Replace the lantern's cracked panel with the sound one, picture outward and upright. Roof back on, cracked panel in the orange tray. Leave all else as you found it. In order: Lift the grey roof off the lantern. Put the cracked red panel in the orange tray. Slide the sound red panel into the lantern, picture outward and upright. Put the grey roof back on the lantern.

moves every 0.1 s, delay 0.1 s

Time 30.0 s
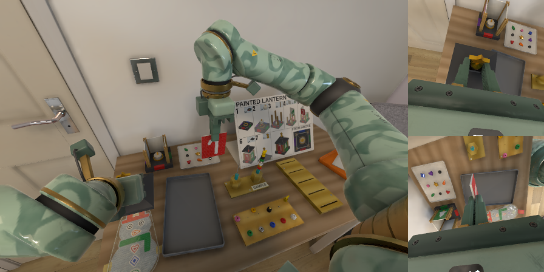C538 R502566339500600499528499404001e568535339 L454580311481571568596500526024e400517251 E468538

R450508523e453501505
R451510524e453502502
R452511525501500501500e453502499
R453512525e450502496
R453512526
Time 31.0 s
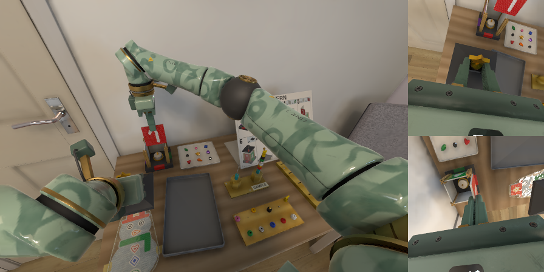C538 R454577363500600498528498404001e517534330 L454580311481571568596500526024e400517251 E468538

R498508503
hold
hold
hold
R501503500
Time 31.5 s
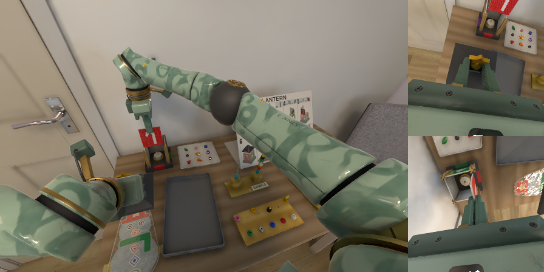C538 R452580364499600499528499404001e516535330 L454580311481571568597500526024e400517251 E468538

R501505500
R500506500
R500507499
R501507499
R501506500
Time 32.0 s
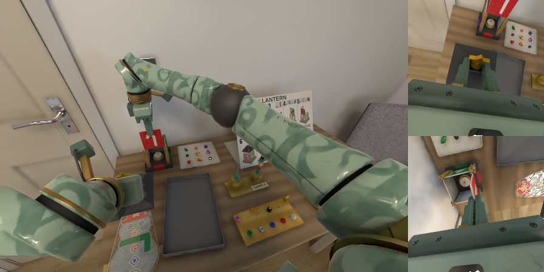C538 R453584364499600499528499404001e516538330 L454580311481571568597500526024e400517251 E468538

R500505500
R500505499
hold
hold
hold
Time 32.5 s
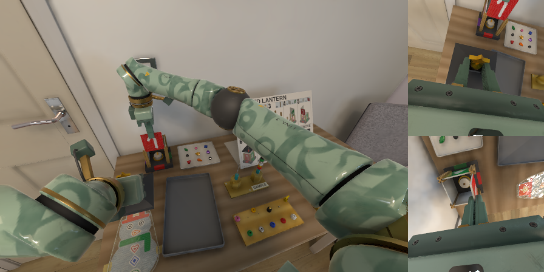C538 R452586364499600499528499404001e516539330 L454580311481571568597500526024e400517251 E468538

R500506499
R500513500
R500524500
R500532499
R501534499
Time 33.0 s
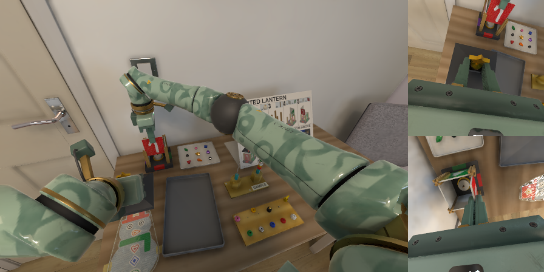C538 R452596364499600499527499404001e517545330 L454580311481571568597500526024e400517251 E468538

R500531499
R500522499
R500513499500500500523
hold
R501501500
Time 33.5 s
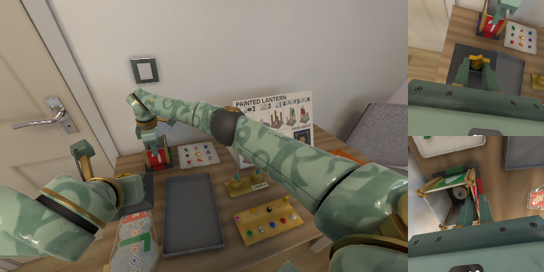C538 R452606364500600499527499404024e516550330 L454580311481571568597500526024e400517251 E468538

hold
hold
R500499499
hold
hold
R500492500
